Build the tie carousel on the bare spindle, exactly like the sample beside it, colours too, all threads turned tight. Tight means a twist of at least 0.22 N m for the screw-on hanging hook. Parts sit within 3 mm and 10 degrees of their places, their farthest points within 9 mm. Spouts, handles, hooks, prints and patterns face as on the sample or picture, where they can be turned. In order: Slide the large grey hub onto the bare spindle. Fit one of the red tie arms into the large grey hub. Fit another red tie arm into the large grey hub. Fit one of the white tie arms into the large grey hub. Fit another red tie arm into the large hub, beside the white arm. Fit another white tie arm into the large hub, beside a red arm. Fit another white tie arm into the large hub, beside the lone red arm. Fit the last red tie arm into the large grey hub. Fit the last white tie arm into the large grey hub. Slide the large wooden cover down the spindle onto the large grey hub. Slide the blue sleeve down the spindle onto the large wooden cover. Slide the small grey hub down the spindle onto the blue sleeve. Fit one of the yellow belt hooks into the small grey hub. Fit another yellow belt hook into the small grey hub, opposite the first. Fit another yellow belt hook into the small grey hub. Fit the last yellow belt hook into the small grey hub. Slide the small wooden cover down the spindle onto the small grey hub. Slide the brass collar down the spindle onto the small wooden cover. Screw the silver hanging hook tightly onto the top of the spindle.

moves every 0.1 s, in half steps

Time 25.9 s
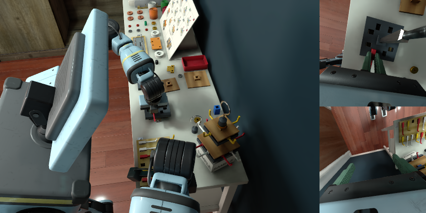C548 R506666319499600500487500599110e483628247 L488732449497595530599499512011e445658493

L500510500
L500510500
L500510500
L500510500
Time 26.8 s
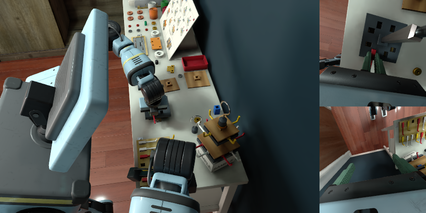C548 R506666319499600500487500599110e483628247 L488735449497596529599499512011e445660493

hold
hold
hold
L500490500e501490497
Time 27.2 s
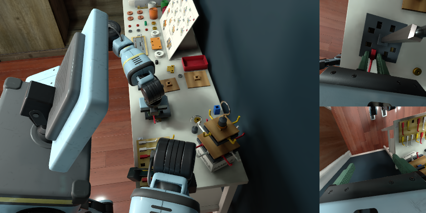C548 R506666319499600500487500599110e483628247 L488735449497596529599499512023e445660493

L500470500e496482500
L499456489498506501500
L498456472496516500500
L500466456493526499500
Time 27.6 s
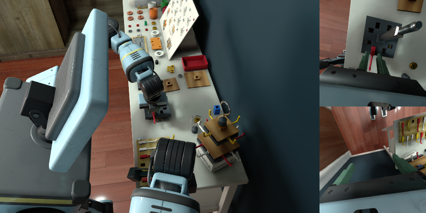C548 R506666319499600500487500599110e483628247 L488727447499596528600499507023e445656492

L499486445491532500500
L499498441489534501500
L499504439488536503500
L499504439488536503500e529492482
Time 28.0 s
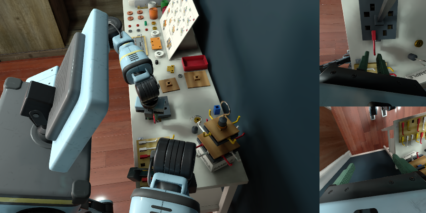C548 R506666319499600500487500599110e483628247 L488725434504598521598500482023e450655490

L499502439490536502500e532488479
L497500440490534502500
L496502438489534505500
L496502438489536505500
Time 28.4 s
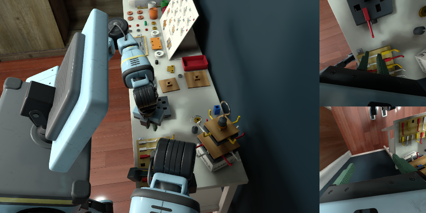C548 R506666319499600500487500599110e483628247 L487726422506599513591500459023e457653485

L497502440491536504500
L497502440492534506500
L495502441490534507500e536494468
L494502439490536507500
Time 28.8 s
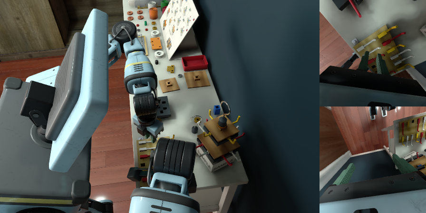C548 R506666319499600500487500599110e483628247 L486726409504600505577500437023e465653478

L495500441493536508500
L495502441493536508500
L495502441493534508500
L493502442493534510500
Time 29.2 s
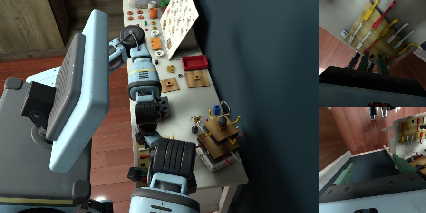C548 R506666319499600500487500599110e483628247 L485727394498600498555500416023e473654470

L493500442495534509500
L493502442495536509500e536502448
L493502442495536509500
L494502443496534511500
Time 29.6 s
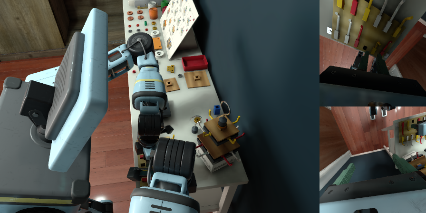C548 R506666319499600500487500599110e483627247 L483727381490599497530500405023e481654459

L493506446496532511500
L496514458497526508500
L498528477500514504500
L500528491500506500500
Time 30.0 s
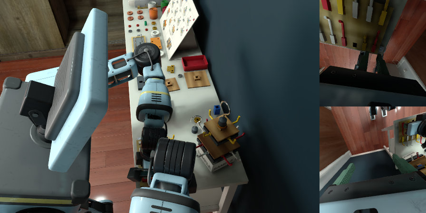C548 R506666319499600500487500599110e483628247 L482729373483599498513500401023e487659449

L499514498
hold
L500500500
hold
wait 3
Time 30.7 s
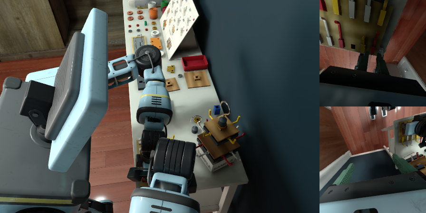C548 R506666319499600500487500599110e483628247 L482732372484599498511500401023e487660449

L500516500
L502534499501498502500e504514498
L500542500
L502536499
